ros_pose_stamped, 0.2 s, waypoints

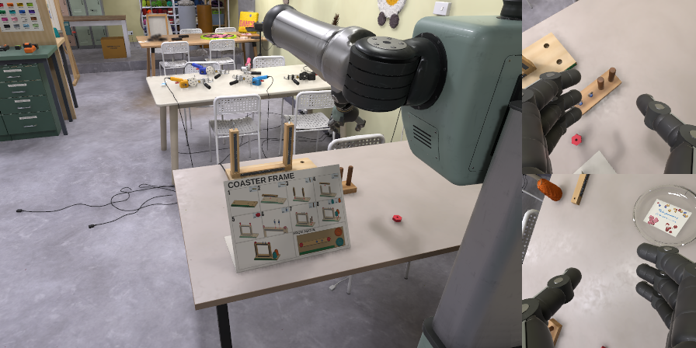R 505 -585 1112, 56 -27 -78, -78 -51 -37, 58, tips 0 -39 145, 23 37 146, 0 37 147, -23 37 147. L 672 -22 1090, 53 -40 -75, -61 -79 -1, 57, tips 0 38 145, 23 -37 147, 0 -37 147, -23 -37 147. Base. Camera -497 568 1594, 85 -19 -49, -21 -98 1
right_pose: {position: {x: 0.5045, y: -0.5851, z: 1.1120}, orientation: {x: -0.805, y: 0.494, z: -0.327, w: 0.030}}
right_gripper: {position: 0.0577}
right_thumb: {thumb_x: 0.0000, thumb_y: -0.0387, thumb_z: 0.1449}
right_index: {index_x: 0.0230, index_y: 0.0367, index_z: 0.1464}
right_middle: {middle_x: 0.0000, middle_y: 0.0367, middle_z: 0.1466}
right_ring: {ring_x: -0.0230, ring_y: 0.0365, ring_z: 0.1465}
left_pose: {position: {x: 0.6717, y: -0.0225, z: 1.0905}, orientation: {x: 0.884, y: -0.302, z: 0.338, w: 0.111}}
left_gripper: {position: 0.0573}
left_thumb: {thumb_x: 0.0000, thumb_y: 0.0385, thumb_z: 0.1446}
left_index: {index_x: 0.0230, index_y: -0.0367, index_z: 0.1468}
left_middle: {middle_x: 0.0000, middle_y: -0.0365, middle_z: 0.1468}
left_ring: {ring_x: -0.0230, ring_y: -0.0368, ring_z: 0.1468}
base: {forward: 0.0000, left: 0.0000, turn_left: 0.000}

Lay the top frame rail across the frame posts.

right_pose: {position: {x: 0.5046, y: -0.5860, z: 1.1115}, orientation: {x: -0.805, y: 0.494, z: -0.326, w: 0.030}}
right_gripper: {position: 0.0581}
right_index: {index_x: 0.0230, index_y: 0.0373, index_z: 0.1464}
right_middle: {middle_x: 0.0000, middle_y: 0.0361, middle_z: 0.1467}
right_ring: {ring_x: -0.0230, ring_y: 0.0360, ring_z: 0.1466}
left_pose: {position: {x: 0.6718, y: -0.0233, z: 1.0904}, orientation: {x: 0.884, y: -0.303, z: 0.338, w: 0.110}}
left_gripper: {position: 0.0582}
left_thumb: {thumb_x: 0.0000, thumb_y: 0.0396, thumb_z: 0.1444}
left_index: {index_x: 0.0230, index_y: -0.0364, index_z: 0.1468}
left_middle: {middle_x: 0.0000, middle_y: -0.0369, middle_z: 0.1469}
left_ring: {ring_x: -0.0230, ring_y: -0.0366, ring_z: 0.1468}
base: {forward: 0.0220, left: -0.0564, turn_left: 0.037}
